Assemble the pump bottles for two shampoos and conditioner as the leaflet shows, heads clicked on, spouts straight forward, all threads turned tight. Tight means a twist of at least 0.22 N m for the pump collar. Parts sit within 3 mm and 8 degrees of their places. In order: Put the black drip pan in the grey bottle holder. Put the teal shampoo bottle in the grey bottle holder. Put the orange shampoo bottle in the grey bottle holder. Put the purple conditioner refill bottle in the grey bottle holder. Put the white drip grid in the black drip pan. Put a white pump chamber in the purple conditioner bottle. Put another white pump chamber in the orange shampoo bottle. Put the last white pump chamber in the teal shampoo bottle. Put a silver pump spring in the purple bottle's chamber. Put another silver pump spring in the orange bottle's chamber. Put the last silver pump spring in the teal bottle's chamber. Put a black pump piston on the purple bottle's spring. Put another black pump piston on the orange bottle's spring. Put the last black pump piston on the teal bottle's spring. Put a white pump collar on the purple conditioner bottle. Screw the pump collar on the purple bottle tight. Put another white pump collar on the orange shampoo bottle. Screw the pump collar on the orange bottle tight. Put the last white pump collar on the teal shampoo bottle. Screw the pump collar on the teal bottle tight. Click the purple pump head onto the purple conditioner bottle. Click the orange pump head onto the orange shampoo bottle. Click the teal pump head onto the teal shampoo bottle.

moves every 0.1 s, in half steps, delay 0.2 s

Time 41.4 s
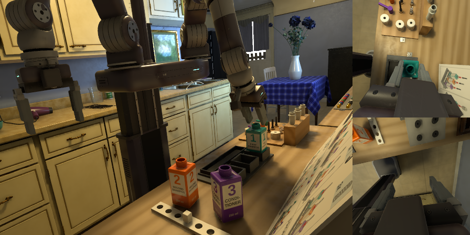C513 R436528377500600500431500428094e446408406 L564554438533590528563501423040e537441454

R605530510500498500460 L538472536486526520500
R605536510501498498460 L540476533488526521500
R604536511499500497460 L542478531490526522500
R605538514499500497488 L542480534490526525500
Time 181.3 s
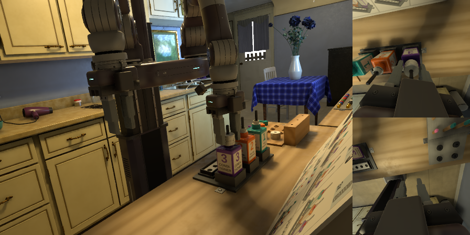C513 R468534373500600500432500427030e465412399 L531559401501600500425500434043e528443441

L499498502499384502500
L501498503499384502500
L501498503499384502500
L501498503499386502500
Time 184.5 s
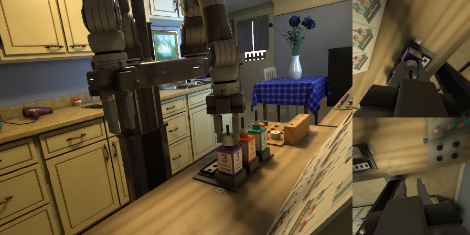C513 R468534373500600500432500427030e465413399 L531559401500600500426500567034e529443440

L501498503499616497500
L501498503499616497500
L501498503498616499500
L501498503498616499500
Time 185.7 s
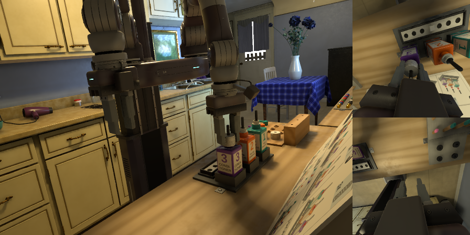C513 R468534373500600500432500427030e464413399 L531559401500600500594500533034e529443440

hold
hold
hold
L502498504
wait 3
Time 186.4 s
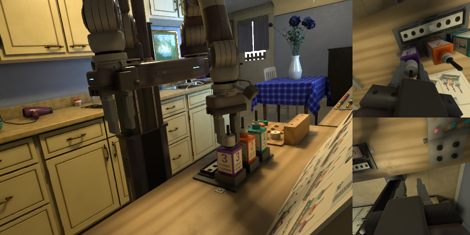C513 R468534372500600500432500427030e464413399 L531559401500600499594500533034e529443440

L501496503501500498508
hold
hold
hold
L501500503500486500500
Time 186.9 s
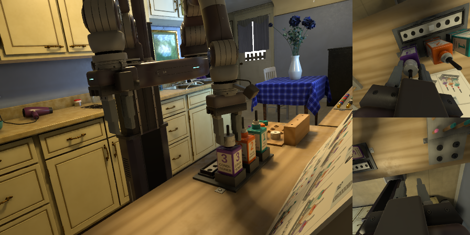C513 R468534373500600500432500427030e464413399 L531559401501600500594499533042e529443440

L501500503499462502500
L501498503499432502500
L499498504500404500500
L499498504500388500500
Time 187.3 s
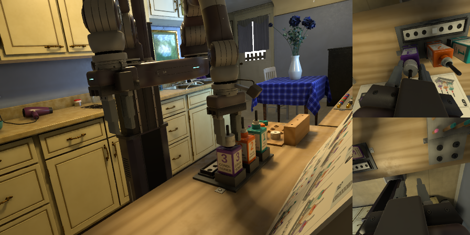C513 R468534372500600500432500427030e464413399 L531559401500600500576500566042e529443440

L499498502500384500500
L499498502499384502500
L501498503499384502500
L501498503500384500500
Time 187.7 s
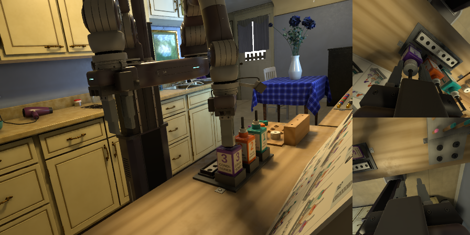C513 R468534372500600500432500427030e464413399 L531559401500600500499500600042e529444440

L501498503500384500500
L501498503499384502500
L501498503499386502500
L499498502500386500500
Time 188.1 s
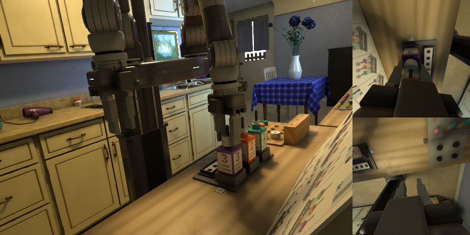C513 R468534372500600500432500427030e464413399 L531559401500600500423501564042e529444441

L499498502500384500500
L501498503499384502500
L499498504499384502500
L499498504499384502500
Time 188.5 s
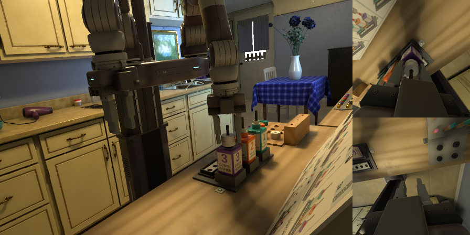C513 R468534372500600500432500427030e464413399 L531559401501600500400501493042e528444441

L501498503499384502500
L501498503499384502500
L499498502499384502500
L499498502499384502500
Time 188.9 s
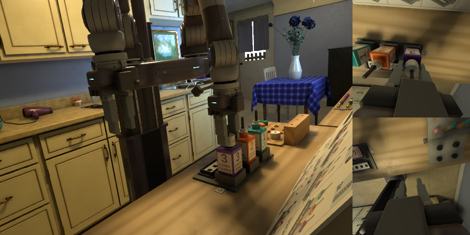C513 R468534373500600500432500427030e464413399 L531559401500600500441500419042e529444441

L501498503500384500500
L501498503500384500500
L499498504499386502500
L499498504499386502500
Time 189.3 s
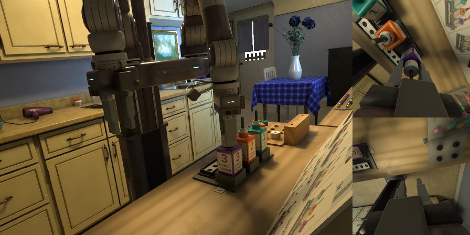C513 R468534372500600500432500427030e464413399 L531559401501600500534500406042e528444441

L501498503499384502500
L501498503500396500500
L501498503500416500500
L499500502500444500486
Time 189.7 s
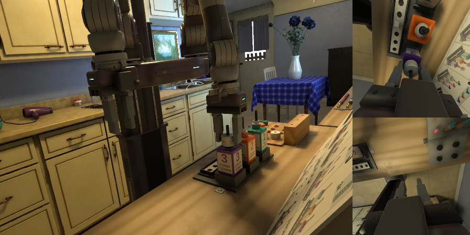C513 R468534373500600500432500427030e464413399 L531559401500600500591500459042e529444441

L499498502498476499500
hold
L501498503
L501498503500514500500
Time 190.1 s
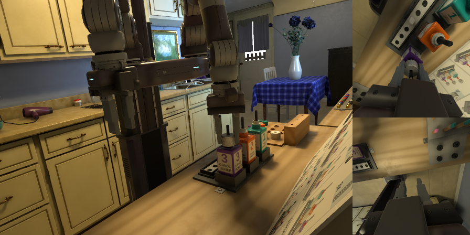C513 R468534373500600500432500427030e464413399 L531559401501600500597499476035e528444441

L501498503500538500493
L501498503500566500504
L501498503500590500500
L501498503499604497500
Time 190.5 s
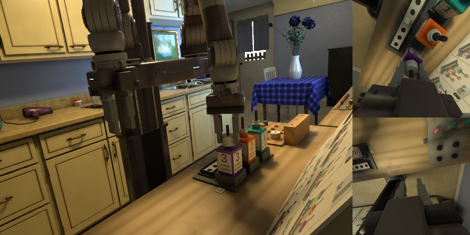C513 R468534372500600500432500427030e464413399 L531559401500600500582500443035e529444441

L501498503499608497500
L501498503501610498500
L501498503501610498500
L501498503501610498500
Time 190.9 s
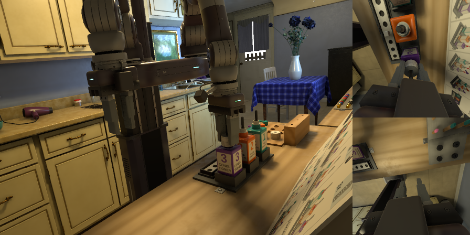C513 R468534372500600500432500427030e464413399 L531559401501600500515500401035e528444441

L502498504501608498500
L502498504501608498500
L501498503501610498500
L499498504501610498500
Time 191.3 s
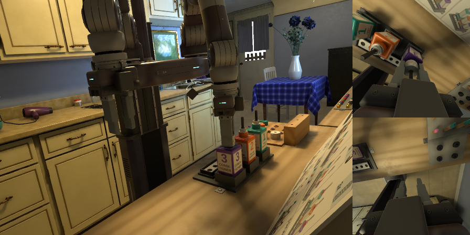C513 R468534372500600500432500427030e464413399 L531559401500600499447500415035e529444441

L499498504501610498500
L502498504501610498500
L502498504501608498500
L502500504499608497500
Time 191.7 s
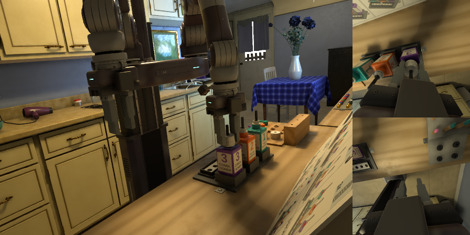C513 R468534372500600500432500427030e464413399 L531559401499600500400499491035e529444441

L501500503501610496500
L501500503501598496500
L501498503499578497500
L502498504498558499500
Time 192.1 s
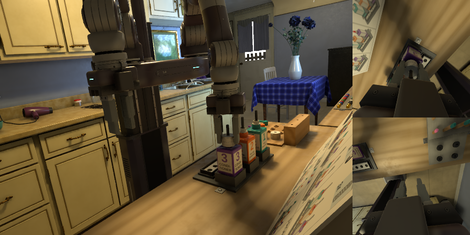C513 R468534373500600500432500427030e465413399 L531560401500600500422500562034e529444441

L502498504498536499500
L501498503499524497500
L501498503501522498500
L501498503500522500500
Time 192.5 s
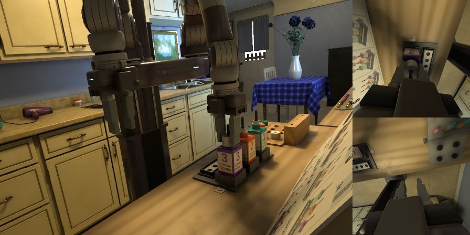C513 R468534373500600500432500427030e465413399 L531560401500600500441500581034e529444441

L501498503500522500500
L501498503498522499500
L501498503498522499500
L501498503500522500500
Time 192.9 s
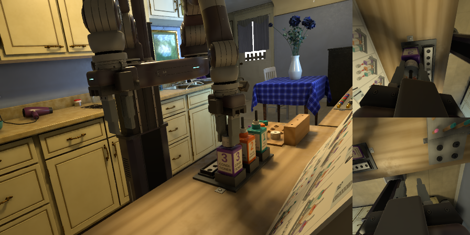C513 R468534373500600500432500427030e464413399 L531560401500600500455500590034e529444441

L501498503501522498500
L501498503501522498500
L501498503500524500500
L501498503498522499500
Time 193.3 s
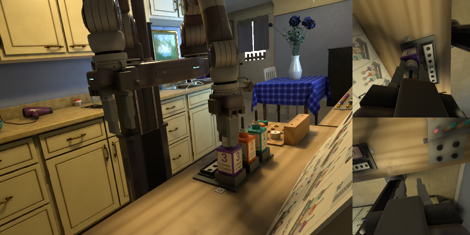C513 R468534372500600500432500427030e465413399 L531560401500600500470500595034e528444441

L501498503498514499500
L501498503500498500500
hold
hold
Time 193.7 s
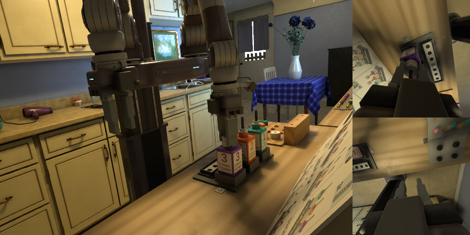C513 R468534373500600500432500427030e465413399 L531560401500600500475500597034e528444441

hold
hold
L501498503500500500510
hold
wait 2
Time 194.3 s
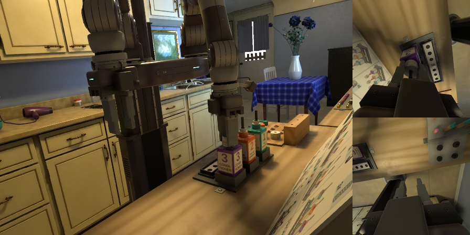C513 R468534373500600500432500427030e464413399 L531560401500600500475500597044e529444441

hold
L499482504
L499460504
L504436512500494500500
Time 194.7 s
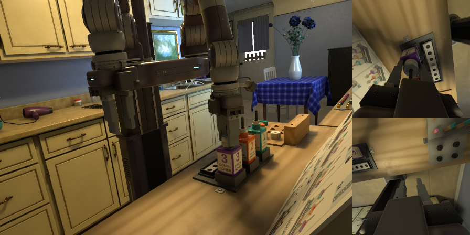C513 R468534372500600500432500427030e464413399 L531558401500600500475500597044e529443441

L512418521500486500500
L520420534500476500500
L526436543500468500500
L530458548502464501500
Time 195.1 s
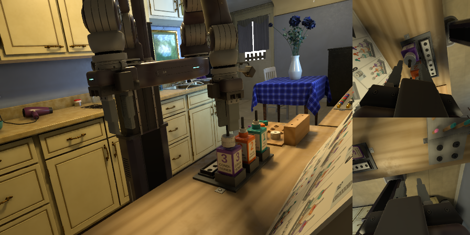C513 R468534372500600500432500427030e464413399 L533545403501600500468501595044e530430448

L532476549502462501500
L532488549502462501500
L532494549502462501500
L530498548500462500500
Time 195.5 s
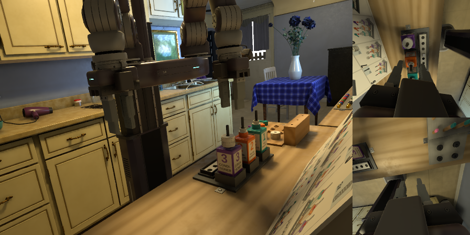C513 R468534373500600500432500427030e464413399 L539537413500600500444500583044e534422455

L530502548501462498500
L532508549501464498500
L530510548500464500503
L530512548500464500500
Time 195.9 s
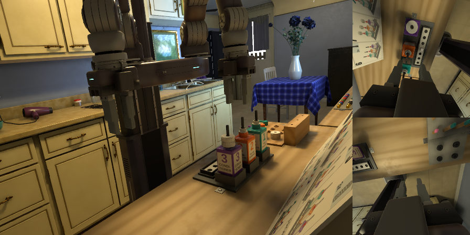C513 R468534373500600500432500427030e464413399 L546537423500600500423500564044e538420459

L530514548500464500500
L532518549502464501500
L532518549502462501500
L530518548501462498500
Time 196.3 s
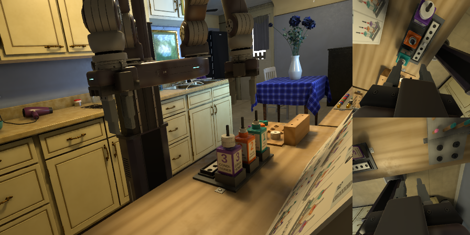C513 R468534372500600500432500427030e464413399 L552541433500600500409500541047e543420462

L529518547499464497500
L530520548500464500500
L532520549500464500500
L530520548500464500500
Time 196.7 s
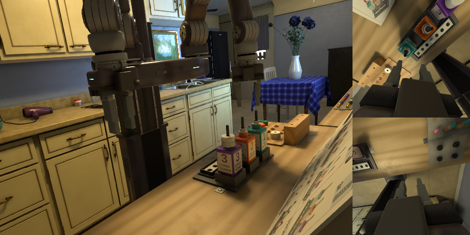C513 R468534373500600500432500427030e464413399 L560545443500600500400500510047e549422464

L530520548500464500500
L530520548501464498500
L530522548501464498500
L530524548500464500500
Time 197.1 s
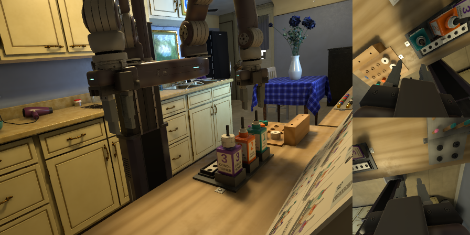C513 R468534373500600500432500427030e464413399 L566550452499600500401499486047e557424467

L530524548500464500500
L530528548500464500500
L530532548501464498500
Re501500498 L532538549499464497500e538536526
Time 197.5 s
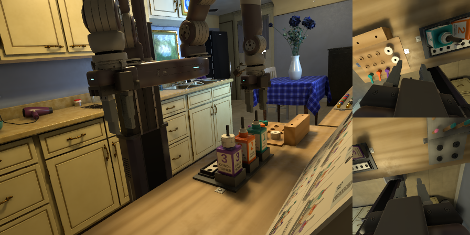C513 R468534373500600500432500427030e464413399 L572555462499600500409499459047e565429472

L531546551498464499500e547542523
L527558545500466500500e556554514
Re501500498 L521570539500470500500e554568510
L515568525498480499500
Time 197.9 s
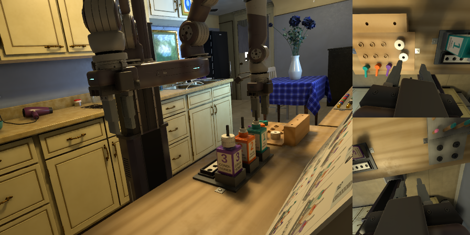C513 R468534373500600500432500427030e464412399 L579566473500600500425500434047e575438476

L506550512498492499500
L501528503
hold
hold
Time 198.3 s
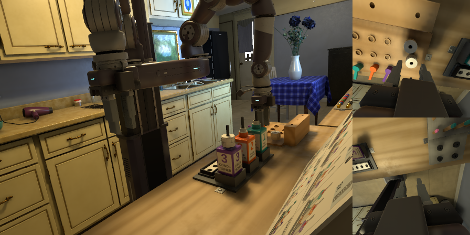C513 R468534373500600500432500427030e464412399 L581577476499600500431499427047e580450477

L499498502
hold
L499506502501498498500
L496516502
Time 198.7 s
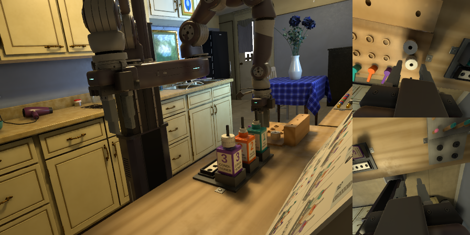C513 R468534373500600500432500427030e464412399 L581577476500600500431500427047e580450477

L496524502
L499528502
L499526502
L499520502
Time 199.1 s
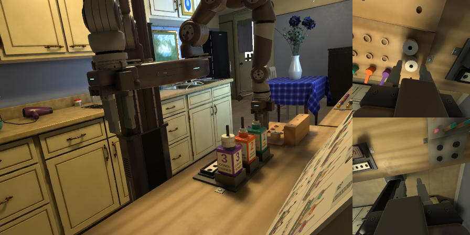C513 R468534373500600500432500427030e464412399 L581582476500600500432500427047e581455476

L499512502
hold
hold
L499498502500500500484
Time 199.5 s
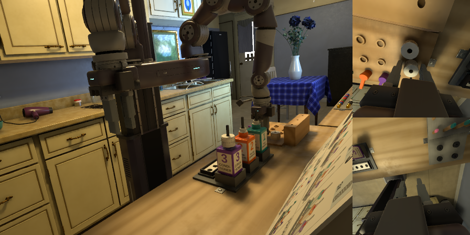C513 R468534373500600500432500427030e464412399 L581586476500600500432500427047e581458475

hold
hold
hold
hold
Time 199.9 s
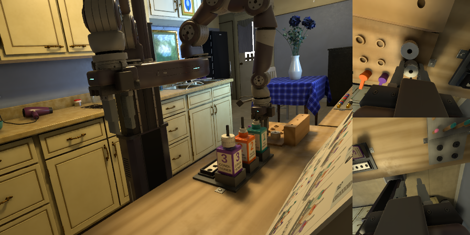C513 R468534373500600500432500427030e464412399 L581585476500600500432500427036e581458475

hold
L499478502
L497452498
L491428489
L483410479
L473404462
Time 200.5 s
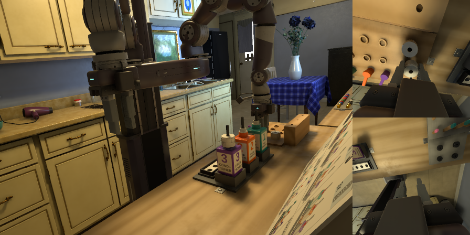C513 R468534373500600500432500427030e464412399 L580577475501600500432501427036e579449475

Re499500502 L465410449e450416470
L463422440
L464434436
L466448440
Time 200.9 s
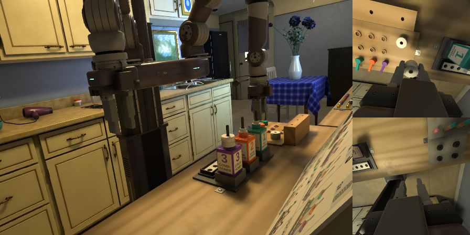C513 R468534373500600500432500427030e464412399 L574558465501600500432501427036e569430469

L471458451499500502500
L475464456500500500500
L474466457
L464462446
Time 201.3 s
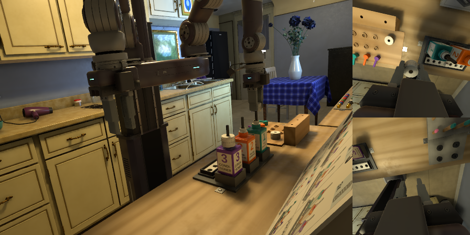C513 R468534372500600500432500427030e464412399 L568548453500600500432500427036e560422464

L455456428
L448456417
L444458412
L443470410
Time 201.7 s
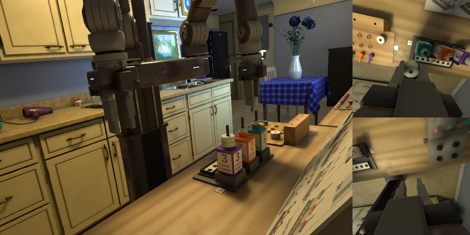C513 R468534373500600500432500427030e464412399 L560541441501600501432501427036e548417461

L442484411
L454518429
L470552452
L485562475
